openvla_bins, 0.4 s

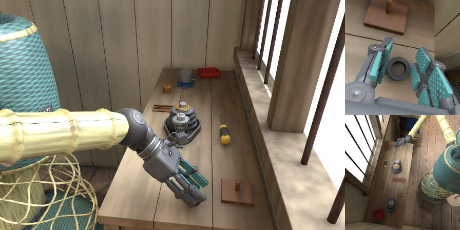R 57 187 664, 69 69 21, -21 47 -86, 41. Camera 521, 0 -87 -49

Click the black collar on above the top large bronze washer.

128 117 124 128 128 128 70
